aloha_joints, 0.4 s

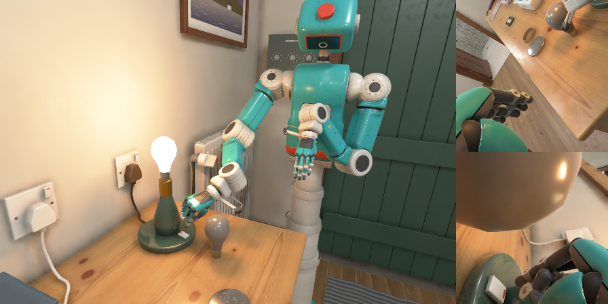R joints 40 23 -47 59 -22 -55 65, 466 -232 54, 23 -42 -88, 90 -26 36, 0, tips 14 29 53, 11 32 82, 4 29 50, -7 26 44, -15 26 39. L joints 15 -1 -50 133 -22 -115 38, 255 -8 162, 0 0 -100, -100 0 0, 63, tips 10 8 81, 14 -69 82, 3 -70 83, -8 -70 80, -19 -69 68. Torso joints 421. Camera 949 75 420, -88 -37 -30, -40 92 3
[0.261, -0.015, -0.878, 2.321, -0.384, -2.008, 0.655, 1.00, 0.010, 0.008, 0.081, 0.014, -0.069, 0.082, 0.003, -0.070, 0.083, -0.008, -0.070, 0.080, -0.019, -0.069, 0.068, 0.698, 0.397, -0.820, 1.028, -0.386, -0.961, 1.134, 0.00, 0.014, 0.029, 0.053, 0.011, 0.032, 0.082, 0.004, 0.029, 0.050, -0.007, 0.026, 0.044, -0.015, 0.026, 0.039, 0.421]

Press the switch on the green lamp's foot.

[0.260, -0.014, -0.878, 2.322, -0.384, -2.008, 0.655, 1.00, 0.010, 0.008, 0.081, 0.014, -0.069, 0.082, 0.003, -0.070, 0.083, -0.008, -0.070, 0.080, -0.019, -0.069, 0.068, 0.627, 0.447, -0.792, 1.542, -0.332, -1.369, 0.974, 0.00, 0.015, 0.029, 0.053, 0.011, 0.032, 0.083, 0.004, 0.029, 0.049, -0.006, 0.026, 0.045, -0.014, 0.026, 0.040, 0.421]
